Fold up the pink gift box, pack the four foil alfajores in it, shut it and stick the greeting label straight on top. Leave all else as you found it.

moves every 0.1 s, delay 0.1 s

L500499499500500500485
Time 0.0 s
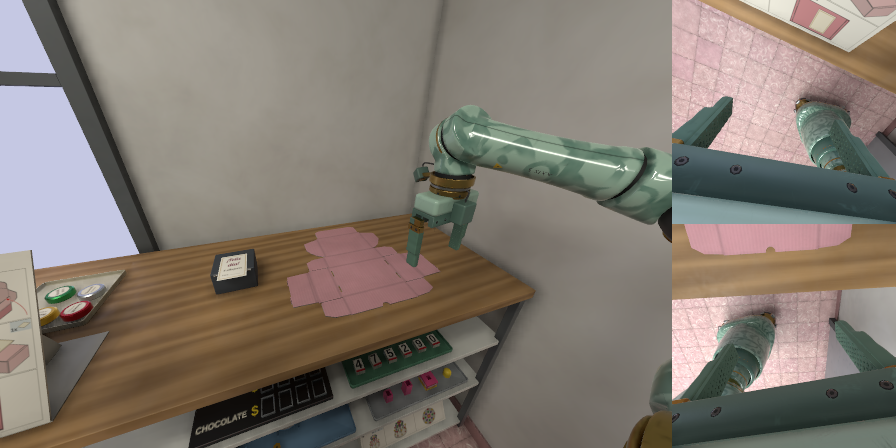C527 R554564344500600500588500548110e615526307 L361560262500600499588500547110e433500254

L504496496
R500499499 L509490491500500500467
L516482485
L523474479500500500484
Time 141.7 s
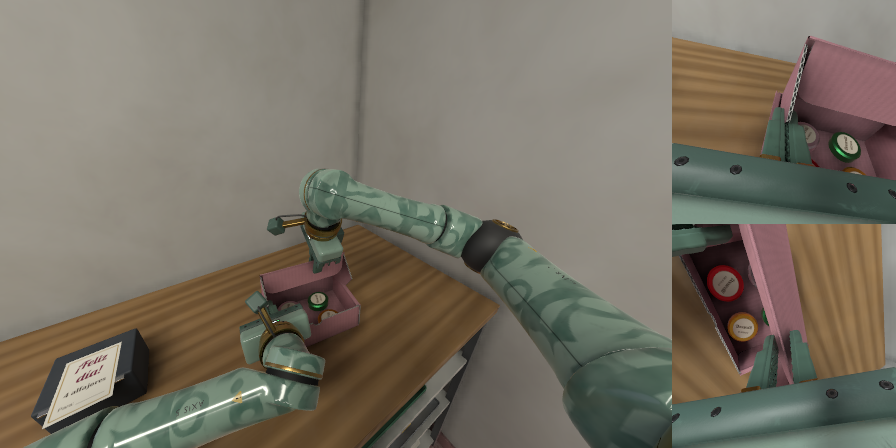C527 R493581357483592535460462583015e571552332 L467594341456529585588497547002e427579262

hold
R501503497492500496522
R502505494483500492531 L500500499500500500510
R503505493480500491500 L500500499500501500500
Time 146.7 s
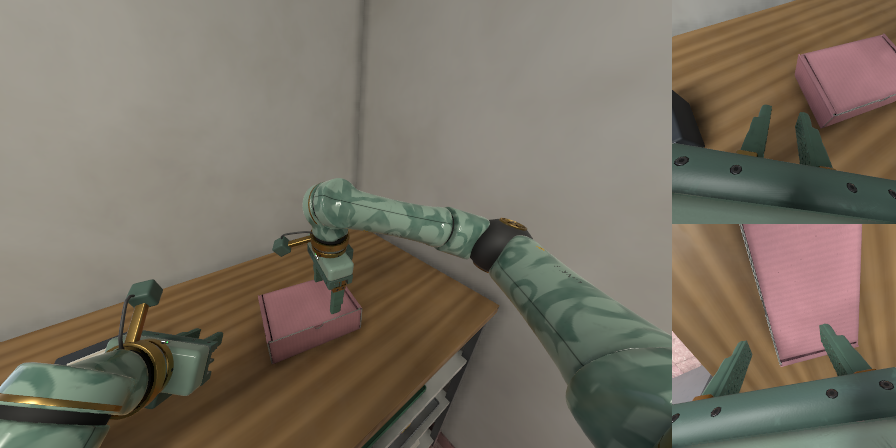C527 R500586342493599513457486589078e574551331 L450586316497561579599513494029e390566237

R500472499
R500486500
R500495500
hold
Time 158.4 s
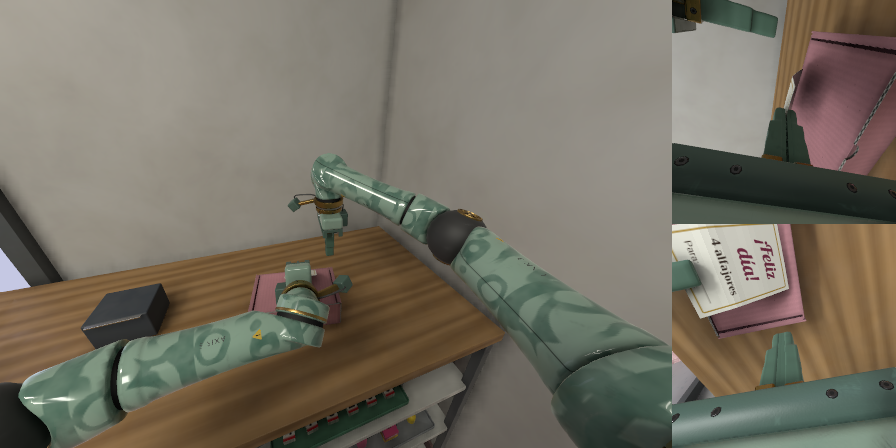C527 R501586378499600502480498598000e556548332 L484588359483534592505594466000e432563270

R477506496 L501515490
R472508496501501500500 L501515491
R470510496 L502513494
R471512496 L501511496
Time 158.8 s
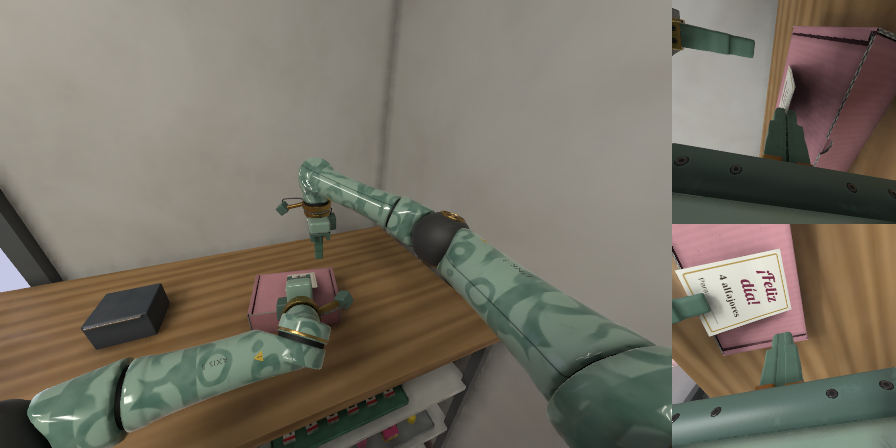C527 R492589377500600502481498598000e548548332 L484595356483534593505594466000e431567268

R477518496 L501507497
R485524496 L501505498
R494523497500501500500 L501502499
R499518498
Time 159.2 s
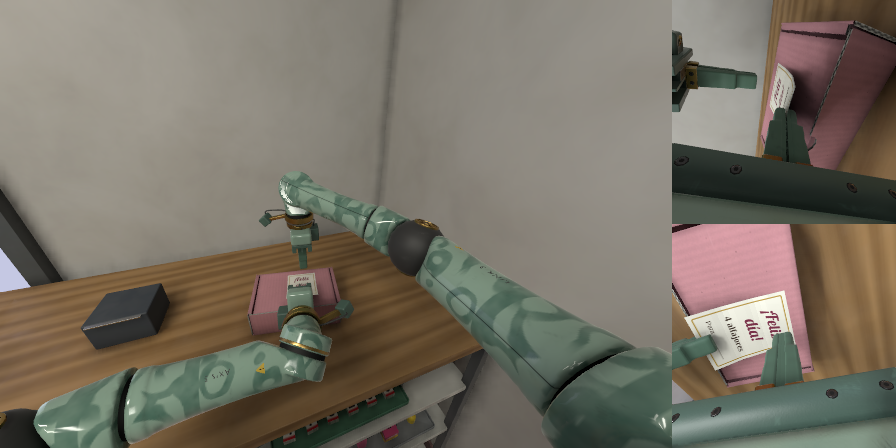C527 R482597375500600502481498598000e539552329 L484599355483534592505594466000e432570268

R500515499
R500512500
R500507499
hold
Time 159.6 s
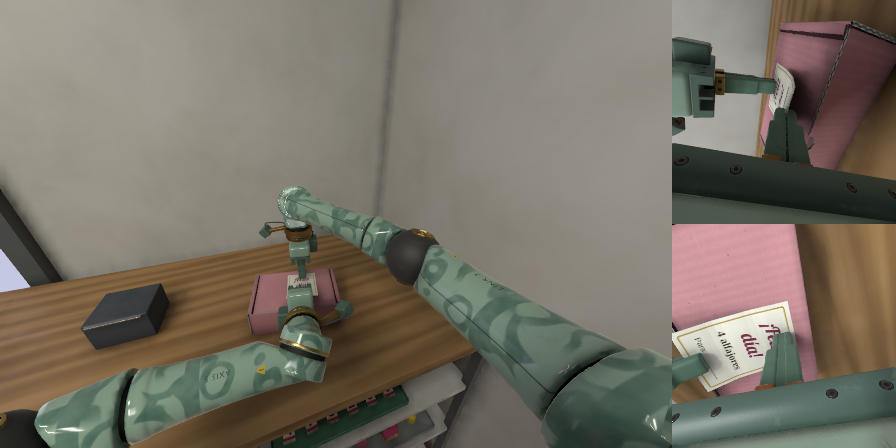C527 R482604375500600502482498598000e538555329 L484599355483534592505594466000e432570268

hold
L500499499500500500510
L500498498500500500512
L501497493e497498500
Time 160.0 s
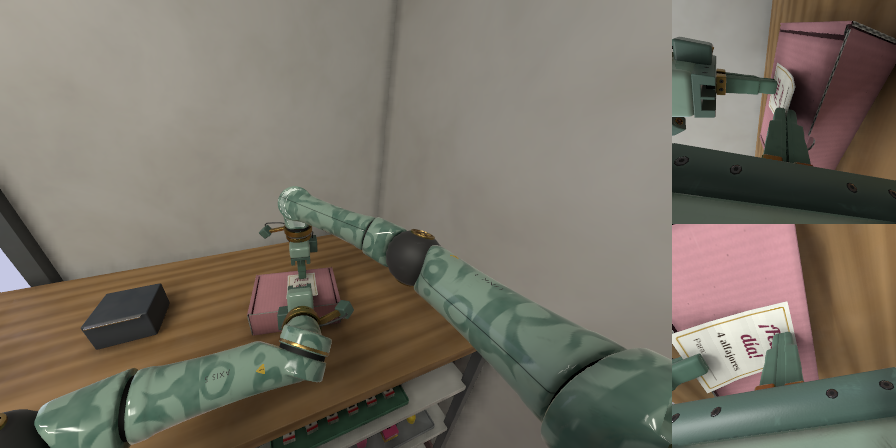C527 R482604375499600502482498598000e539556329 L484599355483534592506594466002e432570268

L502497487e495499499
L504495478
R501501499500499500514 L501491472499500500507
R501495497 L484487474495500499500
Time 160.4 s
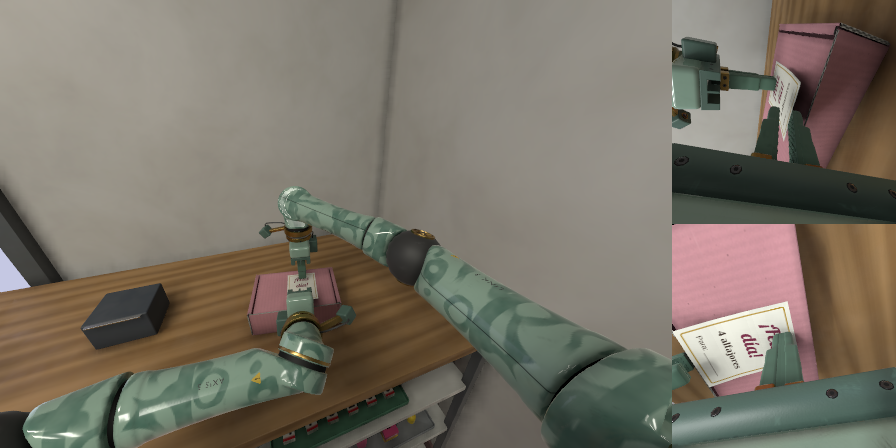C527 R482604375499600502482498598000e539556329 L485597349484534593506594466012e430570267

R501488493500500500514 L465483481490500498504e463485488
R502484481 L456481484487500498500e459477485
R505486470 L455480484486500498505e460475483
R507495468 L456481483486500498500e462476480
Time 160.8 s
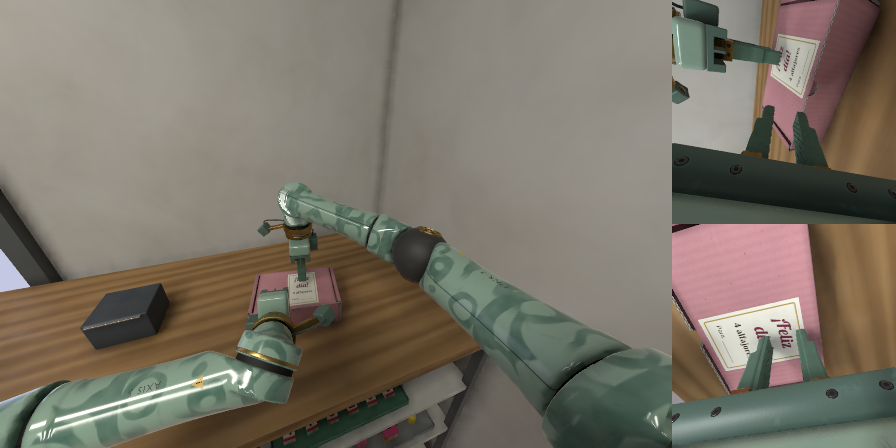C527 R482600371499600503482497598028e543555330 L474591340485546588508589455023e416566262

R506505475 L456482484487500498500e465476479
R503511486 L463484487489500498500
R501513494 L474488491492500499500
R500511499 L487493495
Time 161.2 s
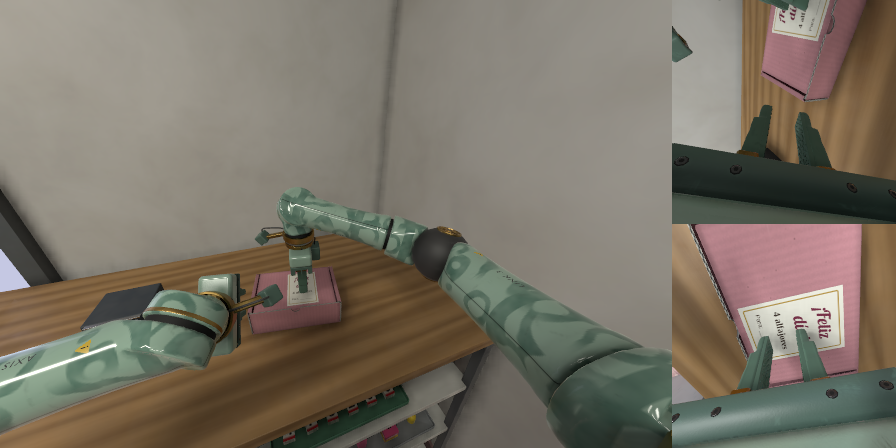C527 R485601361499600503482497598028e551556332 L456583333487561578510579440028e402556253

R501510499 L495498498498499500503
L499499500
L500499500500500500500
hold
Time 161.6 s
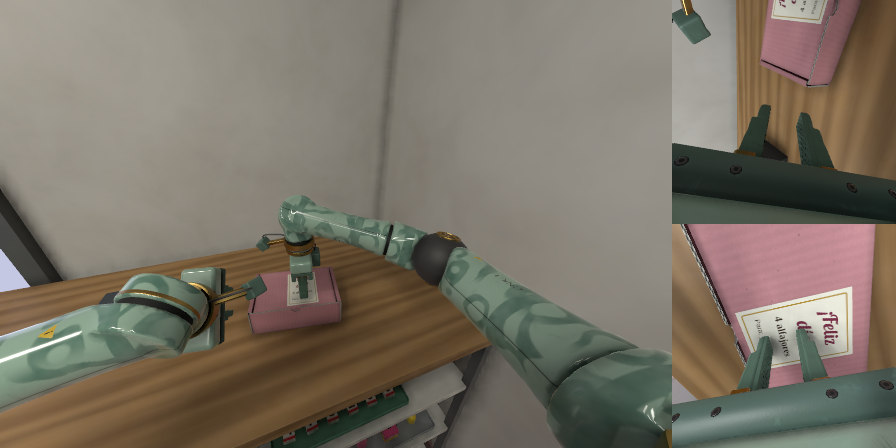C527 R484604361499600503482497598028e551558331 L453582332487564576511577437031e400554252

hold
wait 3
R500493500499500500503
R502482500499500500510
R510470500500500500500
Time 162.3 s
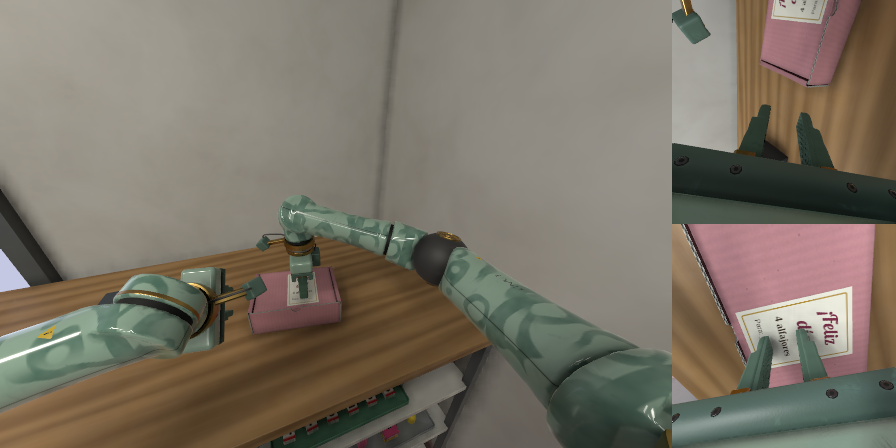C527 R484603361499600502482497598032e551557331 L453582332487564576510577437031e400554251

R520465500500500499506
R532469501
R540477501500500500507
R544482501
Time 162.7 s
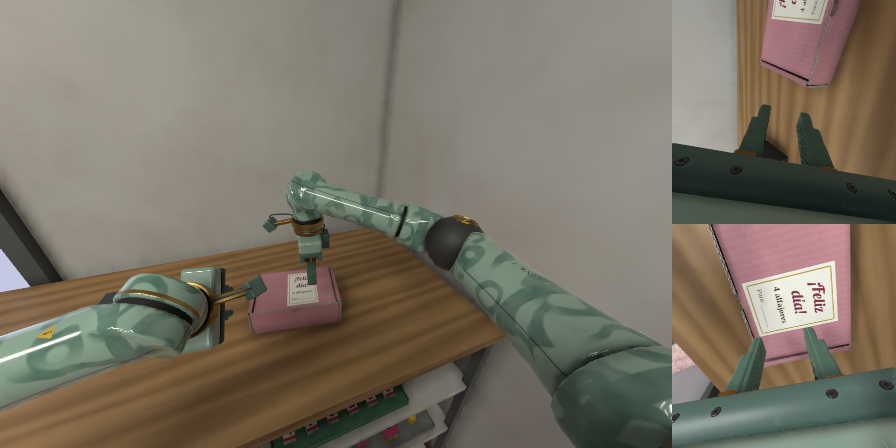C527 R492590361500600503482497598044e558550333 L453582332487564576510577437031e400554251

R545482501499500500506
R545482501
R544483501500500499503
R536486501
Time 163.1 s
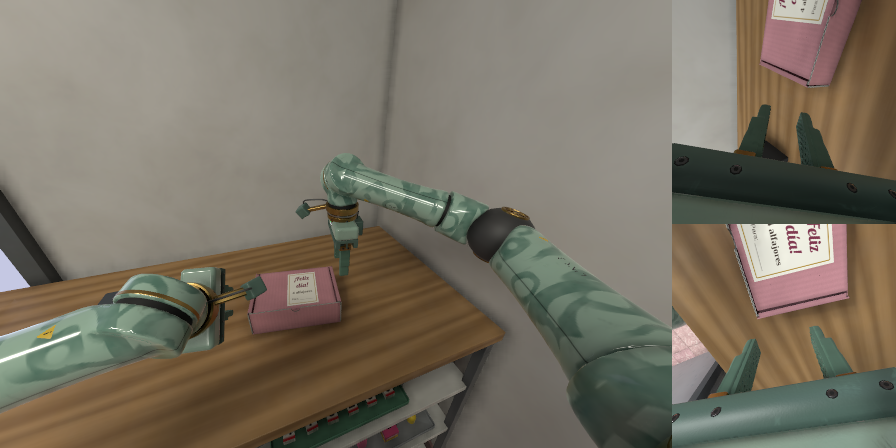C527 R511583362499600503482497598057e575546331 L453582332487564576510577437031e400554251

R526490500
R514494500
hold
hold
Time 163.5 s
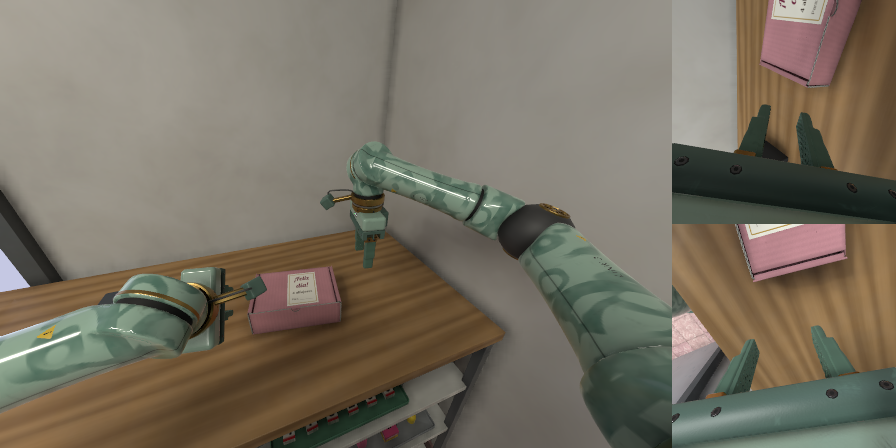C527 R522579363499600503482497598060e584544329 L453582332487564576510577437031e399554251

hold
hold
hold
hold
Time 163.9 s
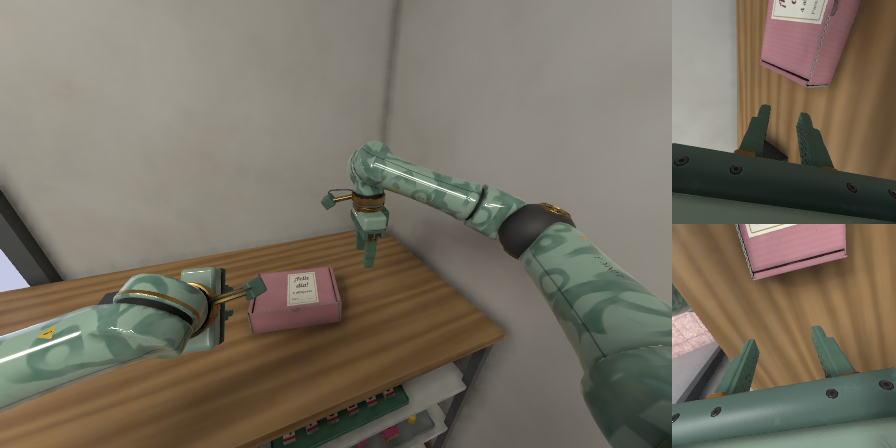C527 R522578363500600503482497598060e584543329 L453582332487564576510577437031e399554251

hold
hold
hold
hold
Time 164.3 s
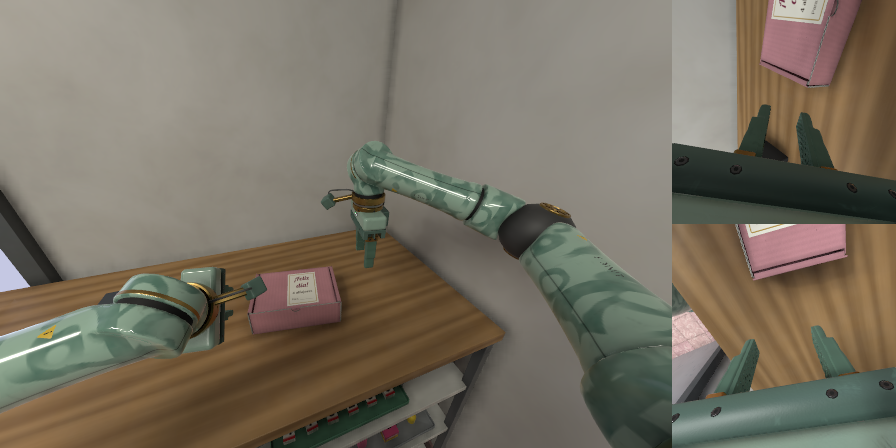C527 R522578363500600503482497598060e584543329 L453582332487564576510577437031e400554251

done
